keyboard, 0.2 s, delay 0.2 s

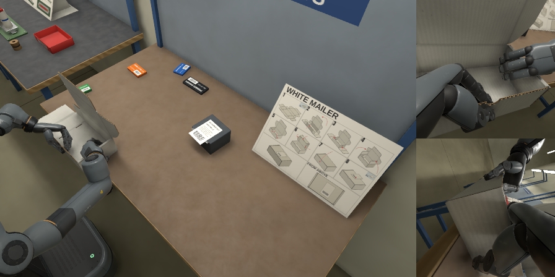R -425 922 663, 19 80 57, -82 -19 53, 34, tips 17 20 124, 26 70 125, 6 72 125, -15 71 120. L -566 904 678, 42 70 -58, -72 -14 -68, 0, tips 16 -35 123, 23 -47 124, 6 -51 124, -13 -50 118. Base. Camera 1811, 0 78 63, 100 0 0

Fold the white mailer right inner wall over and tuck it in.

R> r13 s1 k3 j1 z5 thumb 0 -3 0 index 0 4 0 middle 0 3 0 ring 0 4 1 B 0 0 -0.1
